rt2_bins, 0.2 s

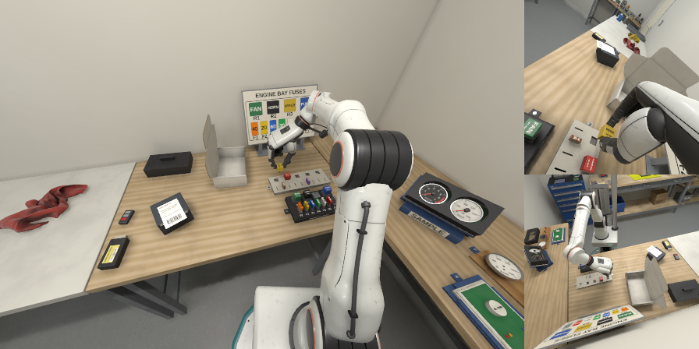R 623 101 126, 0 0 -100, -17 99 0, 9, tips 22 44 176, 22 86 178, 10 64 89, -14 60 80, -31 59 73. Base. Camera 24 159 641, 72 2 -69, 3 -100 0

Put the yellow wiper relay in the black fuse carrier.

0 116 107 135 129 129 85 255 128 128 128 128 128 128 128 128 128 128 128 128 128 128 128 128 128 128
